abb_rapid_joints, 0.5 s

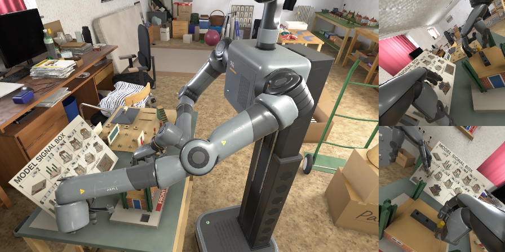R joints 30 26 -69 104 -3 -92 96, 501 -16 140, 6 0 -100, 93 -36 6, 22, tips 16 27 123, 25 66 124, 6 66 125, -13 40 67. L joints 58 20 -24 28 92 -74 -88, 683 126 155, 3 -27 -96, -13 95 -27, 96, tips 17 13 122, 29 -106 123, 6 -107 125, -18 -107 121. Torso joints 781. Base. Camera 475 682 829, -20 -80 -57, -97 23 1
T_ROB_R: MoveAbsJ [30.2,25.6,-68.5,103.8,-3.5,-92.0,96.2], vmax, fine, tool0;
T_ROB_R: g_MoveTo 22.4;
T_ROB_R: Set_thumb [16.4,27.2,123.3];
T_ROB_R: Set_index [25.2,65.9,124.1];
T_ROB_R: Set_middle [5.6,66.5,124.5];
T_ROB_R: Set_ring [-13.1,40.0,66.6];
T_ROB_L: MoveAbsJ [58.4,20.2,-23.8,28.2,92.2,-74.3,-87.9], vmax, fine, tool0;
T_ROB_L: g_MoveTo 96.0;
T_ROB_L: Set_thumb [16.9,12.7,121.9];
T_ROB_L: Set_index [29.1,-106.0,123.5];
T_ROB_L: Set_middle [5.6,-106.9,124.6];
T_ROB_L: Set_ring [-18.0,-107.0,121.0];
Set_torso [781.2];
Set_base [0.0,0.0,0.0];

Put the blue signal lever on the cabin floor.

T_ROB_R: MoveAbsJ [29.7,31.8,-64.5,116.2,-0.5,-98.3,93.0], vmax, fine, tool0;
T_ROB_R: g_MoveTo 25.6;
T_ROB_R: Set_thumb [16.5,25.5,123.3];
T_ROB_R: Set_index [25.2,67.5,124.1];
T_ROB_R: Set_middle [5.6,68.0,124.5];
T_ROB_R: Set_ring [-13.1,40.0,66.8];
T_ROB_L: MoveAbsJ [57.9,20.4,-24.0,29.4,92.1,-74.2,-87.2], vmax, fine, tool0;
Set_base [0.0,-0.1,0.0];
